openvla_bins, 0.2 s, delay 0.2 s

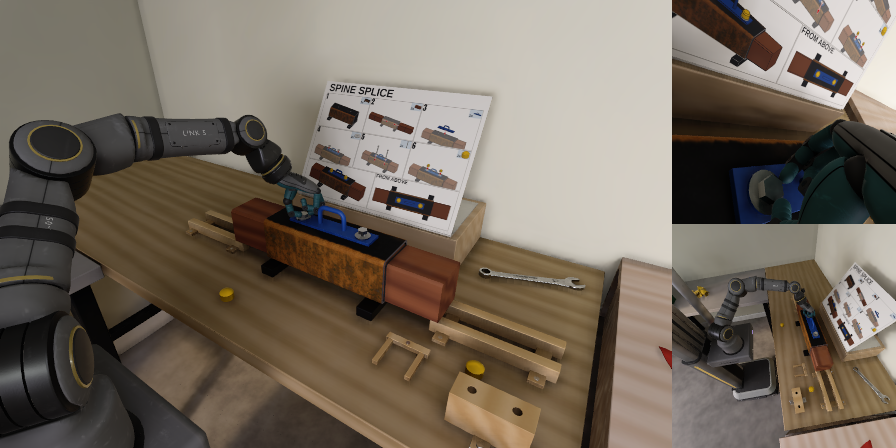R -66 -15 845, 0 88 48, 99 -6 10, 5, tips 9 26 90, 15 50 91, 5 37 57. Base. Camera 1348, -2 -88 -48

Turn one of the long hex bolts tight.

128 129 128 128 108 118 45 129 127 128 128 128 128 128 128 128 128 128 128
